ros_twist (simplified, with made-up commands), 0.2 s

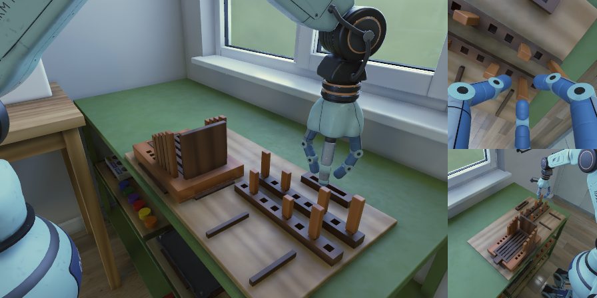R 502 -237 156, 0 0 -100, 0 -100 0, 32, tips 0 -24 147, 21 12 147, -21 12 146. Base. Camera 72 -510 466, 51 72 -47, 81 -58 -2

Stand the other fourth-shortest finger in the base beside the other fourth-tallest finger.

twist: {linear: {x: 0.076, y: -0.168, z: -0.041}, angular: {x: 0.03, y: 0.02, z: 0.00}}
gripper: {position: 0.032}
thumb: {thumb_x: 0.000, thumb_y: 0.000, thumb_z: 0.000}
index: {index_x: 0.000, index_y: 0.000, index_z: 0.000}
middle: {middle_x: 0.000, middle_y: 0.000, middle_z: 0.000}
cmd_vel: {linear: {x: 0.000, y: 0.000}, angular: {z: 0.00}}
